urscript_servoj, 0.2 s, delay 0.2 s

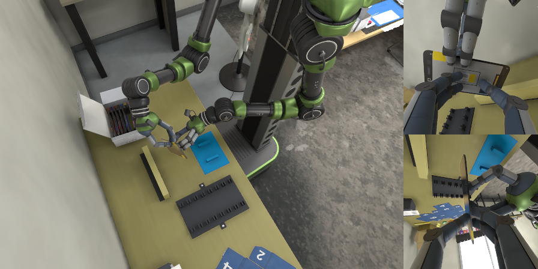R joints -19 22 96 37 -80 -156, 533 108 1059, -37 64 -68, -92 -37 15, 0, tips 0 -8 144, 12 6 145, -12 6 146. L joints -28 -23 121 -13 -36 75, 512 111 1012, 97 25 -8, 14 -77 -63, 27, tips 0 23 145, 12 -22 147, -12 -21 146. Torso joints 682. Base. Camera 673 537 1963, -25 -38 -89, -84 55 0
servoj([-0.3296, 0.3888, 1.6778, 0.6404, -1.4028, -2.7192]) # right
rq_move(255) # right
set_thumb([0.000, -0.008, 0.144]) # right
set_index([0.012, 0.006, 0.145]) # right
set_middle([-0.012, 0.006, 0.146]) # right
servoj([-0.4968, -0.4031, 2.1110, -0.2217, -0.6331, 1.3106]) # left
rq_move(200) # left
set_thumb([0.000, 0.023, 0.145]) # left
set_index([0.012, -0.022, 0.147]) # left
set_middle([-0.012, -0.021, 0.146]) # left
set_torso([0.682])
set_base([0.000, 0.000, 0.0000])

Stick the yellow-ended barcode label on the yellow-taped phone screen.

servoj([-0.3328, 0.4512, 1.6155, 0.6477, -1.4089, -2.7345]) # right
set_thumb([0.000, 0.009, 0.135]) # right
set_index([0.012, -0.009, 0.137]) # right
set_middle([-0.012, -0.012, 0.137]) # right
servoj([-0.5185, -0.4166, 2.1259, -0.2454, -0.6481, 1.3416]) # left
set_base([0.000, 0.000, -0.0002])
